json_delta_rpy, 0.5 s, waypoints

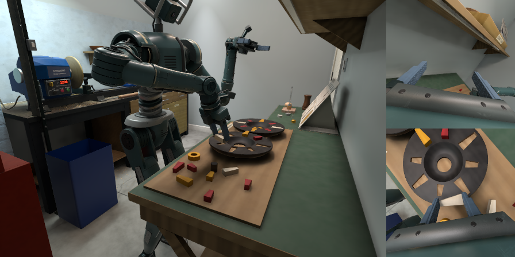R 410 -154 951, 18 35 -92, 89 -46 0, 53. L 444 185 1288, 78 -62 -7, -59 -77 22, 110. Base. Camera 680 -896 1228, -44 84 -31, 88 47 1

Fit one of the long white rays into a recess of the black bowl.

{"right": {"position": {"x": -38.9, "y": 85.5, "z": -4.6}, "rotation": {"roll": 0.3, "pitch": 0.2, "yaw": 20.7}, "grip": 0.39}, "left": {"position": {"x": 0.1, "y": 0.0, "z": 0.0}}, "base": {"forward": -0.1, "left": -0.1, "turn_left": 0.0}}
